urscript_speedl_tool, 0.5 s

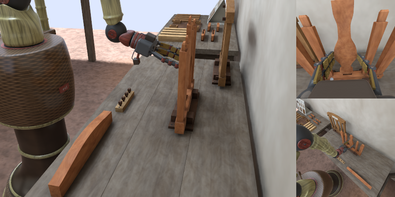R 123 348 938, 90 37 -24, -26 1 -97, 81. Base. Camera 553, -1 47 88, 100 2 0

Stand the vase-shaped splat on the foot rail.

speedl(in_tool([-0.008, -0.001, 0.010, 0.02, 0.04, -0.02]), a=5)
rq_move(117)
set_base([0.000, 0.000, 0.000])
